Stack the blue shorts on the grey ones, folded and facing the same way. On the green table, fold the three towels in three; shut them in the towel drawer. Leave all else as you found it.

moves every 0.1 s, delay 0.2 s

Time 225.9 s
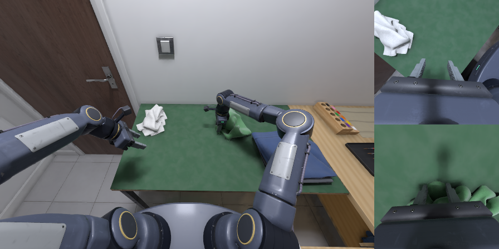C549 R546665386500600500501500600046e587586322 L451622332541587528556500417056e423535246 E500549

R500501499501500500493
L500499499
hold
hold
R500501498500500501493
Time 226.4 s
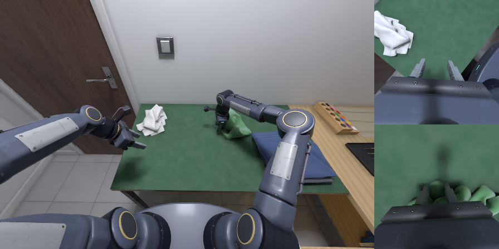C549 R546665386501600500501500600039e587585322 L451622332541587528556500417056e423535246 E500549

hold
hold
hold
R500501498500500500493
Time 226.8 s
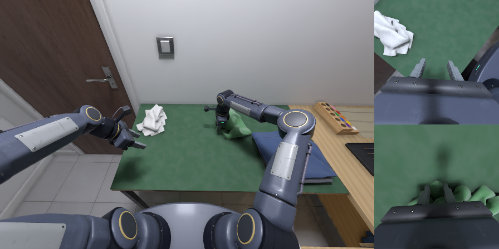C549 R546665386500600500501500600033e587585322 L451622332541587528556500417056e423535245 E500549

hold
hold
hold
R501502498499500500493
hold
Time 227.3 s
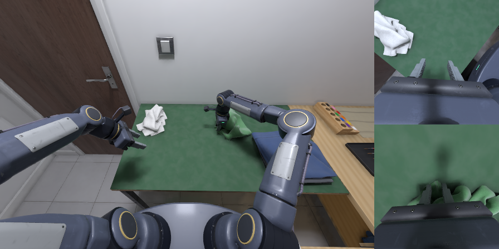C549 R546665386500600501501499600026e587585322 L451622331541587528556500417056e423535245 E500549

R501501498
hold
R501502498500501500493
hold
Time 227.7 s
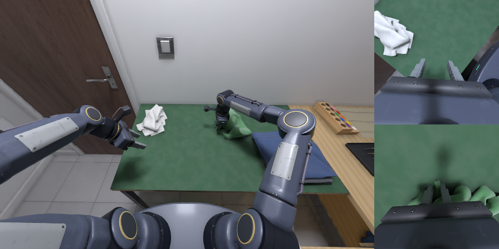C549 R546664386500600500501500600019e587585322 L451622331541587528556500417056e423535245 E500549

R501501498
hold
R500501497499500500495
hold
hold
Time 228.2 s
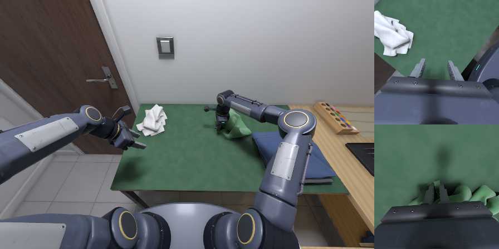C549 R546665385500600501501499600013e587585322 L451622331541587528556500417056e423535245 E500549

R500501497500500500500
hold
hold
hold
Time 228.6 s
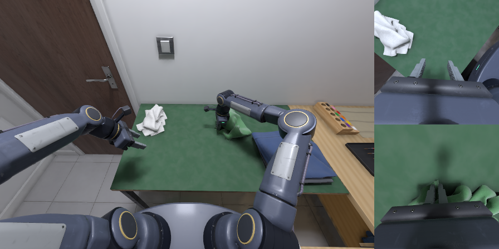C549 R546664385500600501501499600007e587585321 L451622331541587528556500417056e423535245 E500549

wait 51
R500492498
R499483498
R498477500500500500495
R498476500
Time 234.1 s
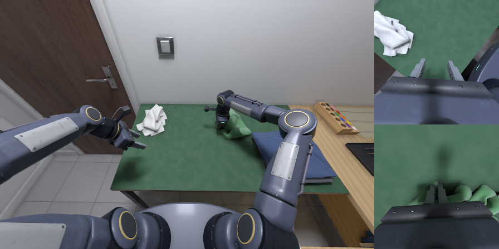C549 R546664385500600500501500600006e587584321 L451622331541587528556500417056e423535245 E500549

R499471499502500500500
R501465498504500500500
R501462497504500500500e503483488
R501462497504500500500e503484488
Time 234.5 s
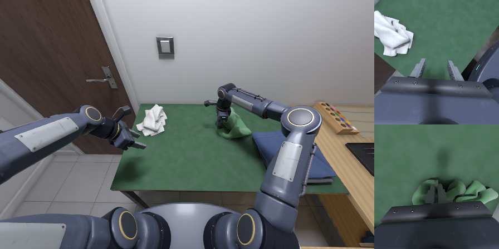C549 R545653385500600501501499600004e586579319 L451622331541587528556500417056e423535245 E500549

R501463497505500500500e502484488
R501462497505500500500
R501462497505500500500
R501462498505500500500
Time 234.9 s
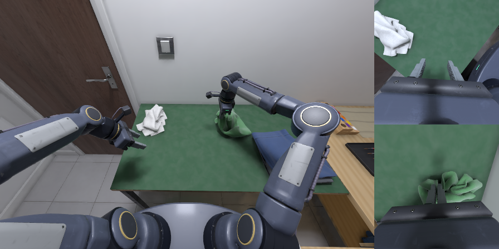C549 R546637384500600508501492600004e588571313 L451622331541587528556500417056e423535245 E500549

R501462498505500500500
R501463497505500500500
R497464495506499500500
R493464493507499501500
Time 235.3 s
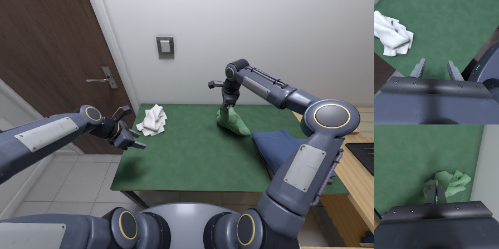C549 R546621383500599515502485599004e587564308 L451622331541587528556500417056e423535245 E500549

R492465492507500502500e501488486
R492464493507500502500
R493466493507500502500
R491464492507500502500
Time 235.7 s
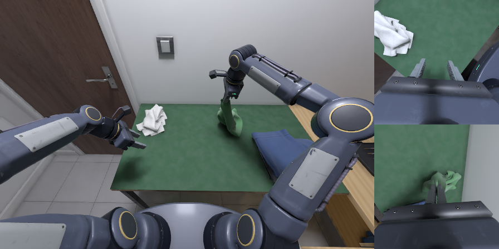C549 R545607382499597523501477597004e587557301 L451622331541587528556500417056e423535245 E500549

R492465492507500502500
R492465492507500502500
R492464492508500502500
R490464492508500502500
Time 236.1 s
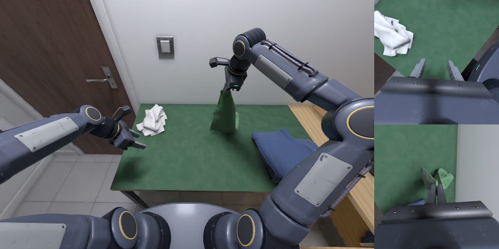C549 R541591378495594533502467594004e586552295 L451622332541587528556500417056e423535245 E500549

R485468489507499504500e498493490
R480470486506499506500
R478471484506499506500
R477471484506498506500
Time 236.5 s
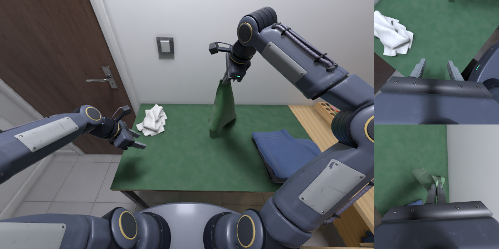C549 R536576375491590543503457590004e585548289 L451622332541587528556500417056e423535245 E500549

R476470484506498507500
R476470485507499507500
R476470484507499507500
R477470484506499507500
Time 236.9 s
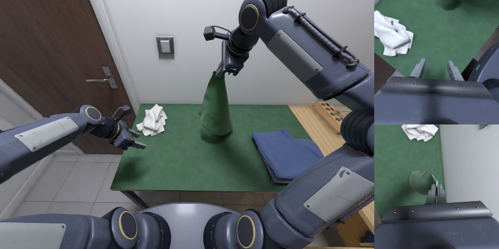C549 R526564368482585550506450587004e583544284 L451622332541587528556500417056e423535246 E500549

R477470484506499507500
R477470484506498507500
R477470483506498507500
R479472485506499507500e496497498
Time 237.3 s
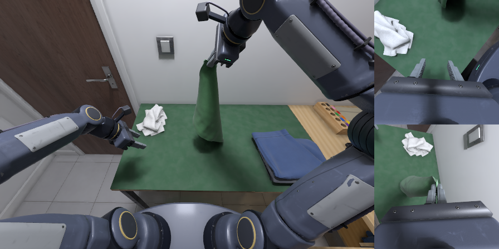C549 R516551362473578557510444582004e581542280 L451622332541587528556500417056e423535246 E500549

R486482490
R495493496
hold
hold
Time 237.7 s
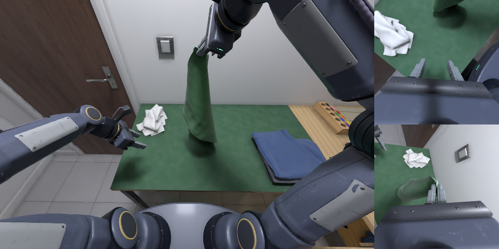C549 R508541356466571561513439578004e580540279 L451622332541587528556500417056e423535246 E500549

R501500499501500500500
hold
hold
hold
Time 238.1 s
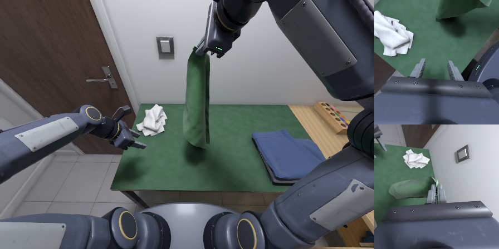C549 R507540356465571561513439578004e579540279 L451622332541587528556500417056e423535246 E500549

hold
hold
hold
hold
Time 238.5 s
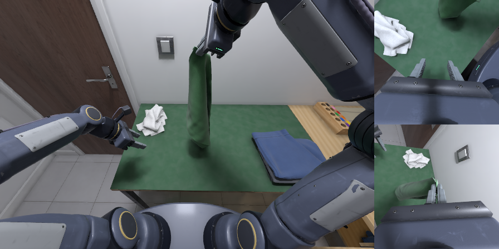C549 R507541356465571562513439578004e580540279 L451622332541587528556500417056e423535246 E500549

hold
hold
hold
hold
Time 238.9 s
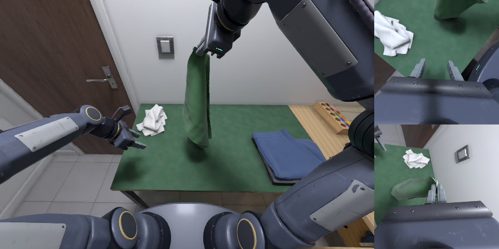C549 R507541356465571562513439578004e580540279 L451622332541587528556500417056e423535246 E500549

hold
hold
hold
hold
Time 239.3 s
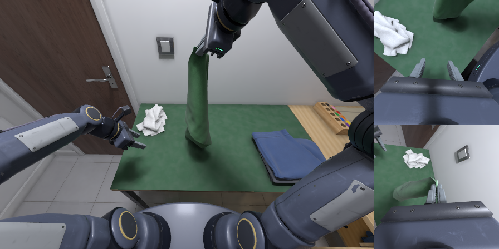C549 R507541356465571562513439578004e580540279 L451622332541587528556500417056e423535246 E500549

hold
hold
hold
hold
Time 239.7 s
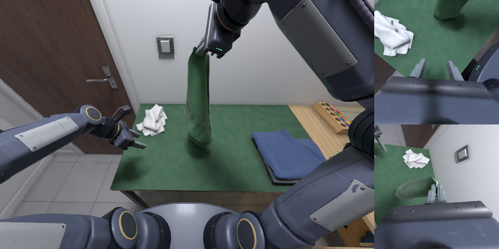C549 R507541356465571562513439578004e580540279 L451622332541587528556500417056e423535246 E500549

hold
hold
hold
hold
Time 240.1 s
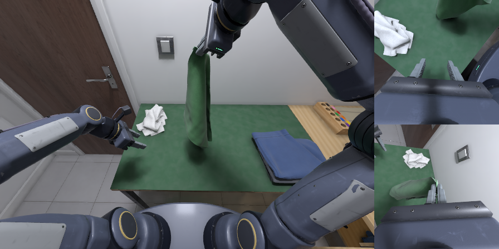C549 R507541356465571562513439578004e580540279 L451622332541587528556500417056e423535246 E500549

hold
hold
hold
hold
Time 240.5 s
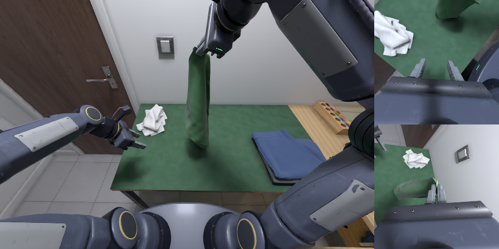C549 R507541356465571562513439578004e580540279 L451622332541587528556500417056e423535246 E500549

hold
hold
hold
hold
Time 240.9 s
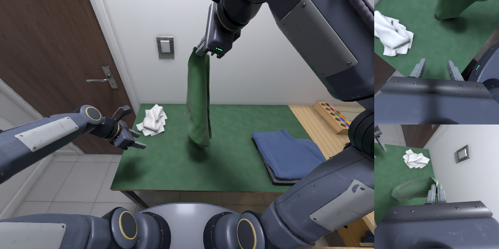C549 R507541356465571562513439578004e580540279 L451622332541587528556500417056e423535246 E500549

hold
hold
hold
hold
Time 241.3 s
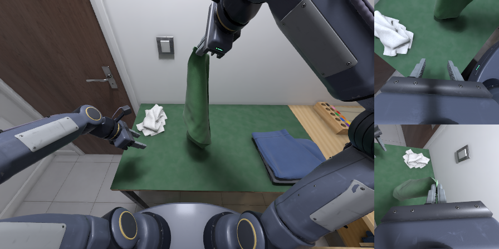C549 R507541356465571562513439578004e580540279 L451622332541587528556500417056e423535246 E500549

hold
hold
hold
hold
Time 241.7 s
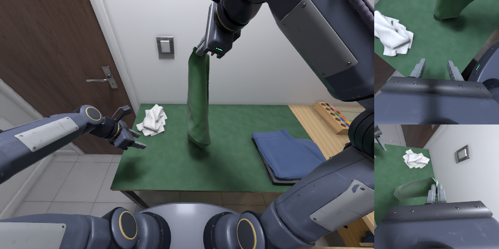C549 R507541356465571562513439578004e580540279 L451622332541587528556500417056e423535246 E500549

hold
hold
hold
hold
